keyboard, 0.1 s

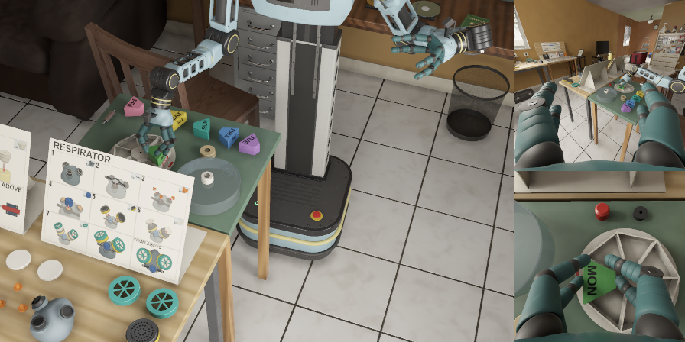R -317 1385 1452, -19 85 -49, -94 0 35, 18, tips 19 -19 129, 19 15 127, -19 31 131, -19 -30 131. L 406 1060 1475, -94 7 -33, -33 2 94, 112, tips 19 66 131, 19 -66 131, -19 -66 131, -19 66 131. Base. Camera 1451, 0 71 70, 100 0 0

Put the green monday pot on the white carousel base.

R> f2 x1
